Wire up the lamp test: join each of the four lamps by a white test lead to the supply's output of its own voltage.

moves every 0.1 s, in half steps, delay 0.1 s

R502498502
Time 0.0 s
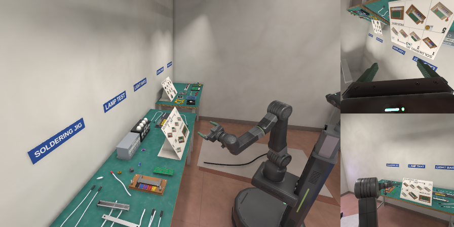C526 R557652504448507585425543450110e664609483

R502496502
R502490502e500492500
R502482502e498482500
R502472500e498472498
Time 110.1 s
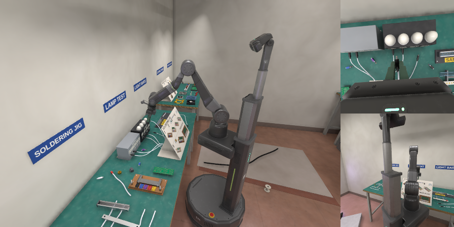C526 R448677571474596507523500597011e528557546

R485582431498500500500
R485582431
R486576439
R487568447500500500500
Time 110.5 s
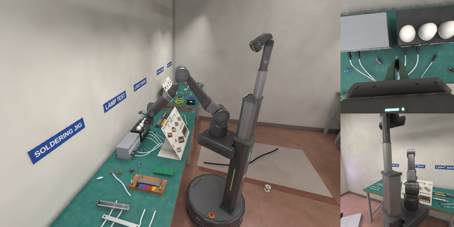C526 R444695556474596506524500597011e517567539

R488556465
R488546481500500502500
R489540493
R490538497500500504500
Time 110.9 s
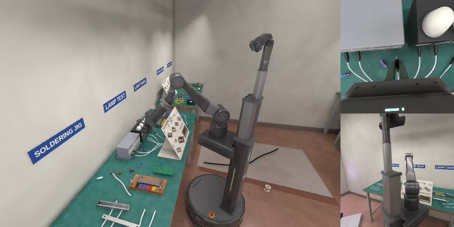C526 R441708548474596506524500597011e509576533

R492528501500500504500
R494516501
R498506502500500502500
R500504502
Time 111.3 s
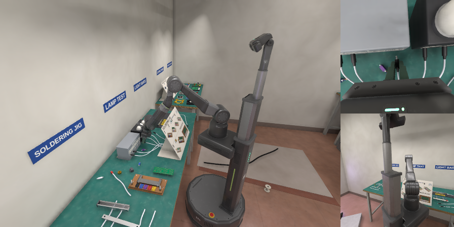C526 R439715548472596507523500597011e505581533

hold
hold
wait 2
R492498501
R484498502
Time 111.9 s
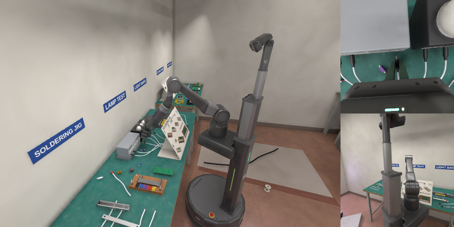C526 R438715548472596507524500597011e504582533

R484498504
R486498504
R486498504
R484496504
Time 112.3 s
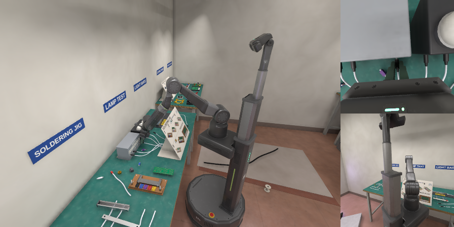C526 R435716549472596507524500597011e503584534

R480496504
R478496505
R478496505
R478496505
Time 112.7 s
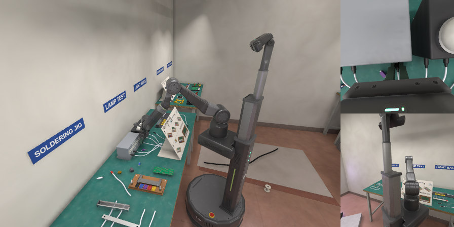C526 R433715549474596507524500597011e502585534

hold
hold
R492496503
R498496502
R502496500
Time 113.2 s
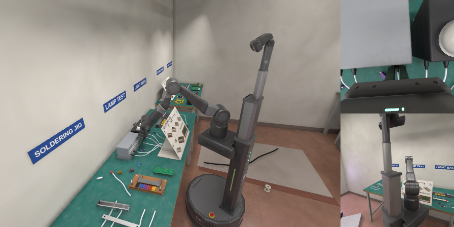C526 R433716549473596507524500597011e502585534

R504496500
hold
R506496499
hold
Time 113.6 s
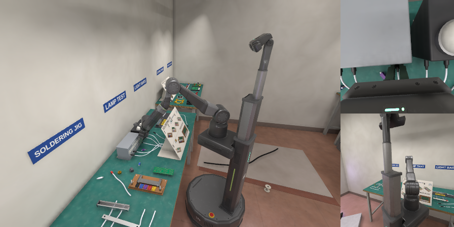C526 R433716549472596507524500597011e503585534

hold
R504496500
hold
R502498500
R502498500500500500515
hold
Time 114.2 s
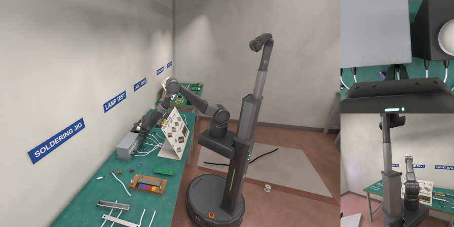C526 R433716549472596507524500597011e503585534

hold
hold
hold
hold
R504496500
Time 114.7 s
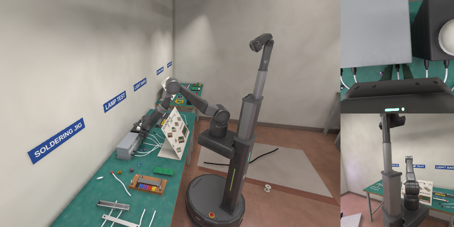C526 R433716549472596507524500597026e503585534

R506482499
R508468499
R513456504
R518452512500502500503
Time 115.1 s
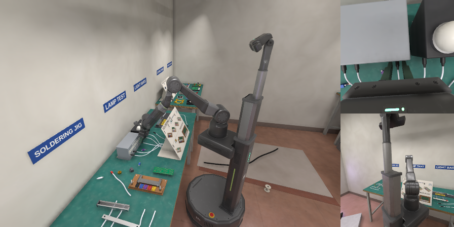C526 R434711549472596507523500597026e504582534

R524464533500508498500
R531482557500514498500
R538498578498520500500
R543508589498522500500
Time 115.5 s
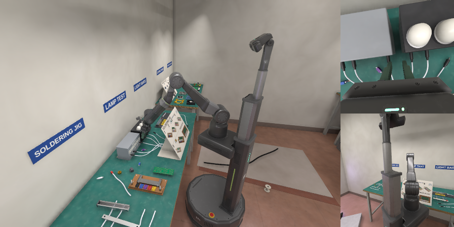C526 R439705558473596508530500595029e509576538

R544510597500522498500
R546510597502522498500
R546510595500524500500
R544508593500524500500
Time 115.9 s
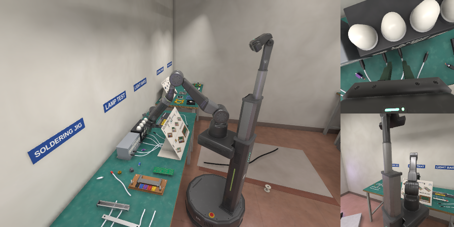C526 R448708578476596512546500589029e510575549

R541508588500520500500
R538508576502518500500
R530506559502514500500
R521502542500510500500
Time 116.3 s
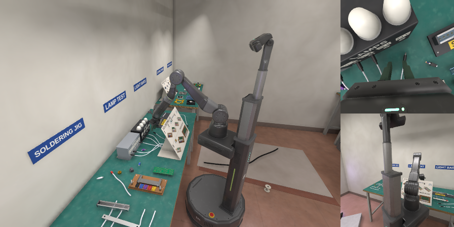C526 R456710596478596516559500581029e511575560

R513500527500506500500
R508500517500504500500
R505500509
R505500505
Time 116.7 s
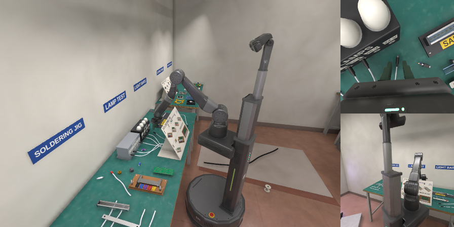C526 R458711601478596516562501578029e512576564

hold
hold
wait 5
R500512498502508500500
R500528496502518500500
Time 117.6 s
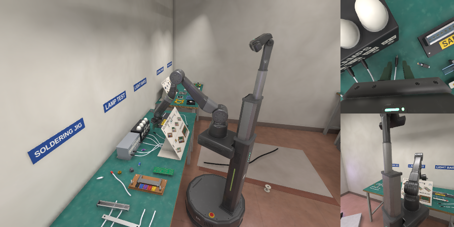C526 R459711602478596517563500578029e511577564

R500540496500522500500
R500542498500520502500
R502536498500514502500
R504528498500508500500
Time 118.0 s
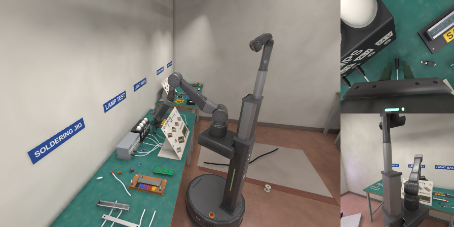C526 R458719601481596520572500569029e507582564

R502518500
R502514500
R502506500
R502502500
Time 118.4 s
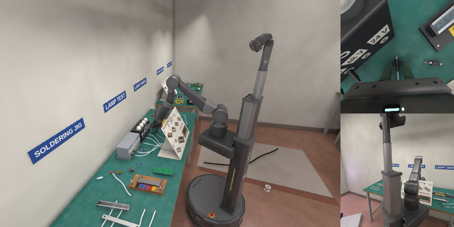C526 R458724601482596521575500566029e504586565

R502500500
R502500500500500500471
hold
hold
hold
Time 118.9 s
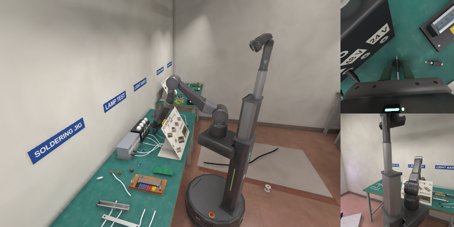C526 R458724601482596521575500566029e504587565

hold
hold
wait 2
R502486502
R502470500500496500500
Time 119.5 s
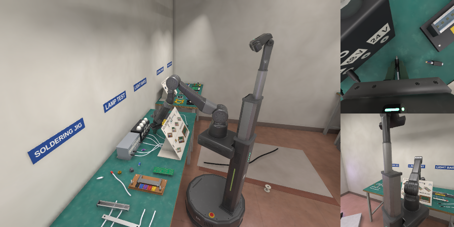C526 R458724601482596521575500566011e504587565

R495462495500486500500
R489466489500474500500
R480476484500460500500
R475484479500450498500
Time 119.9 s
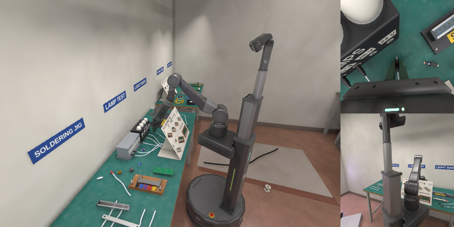C526 R457718600480596519568500574011e507582564

R473492479500448500500
R475494481500452500500
R484496486500462502500
R491496489500474502500
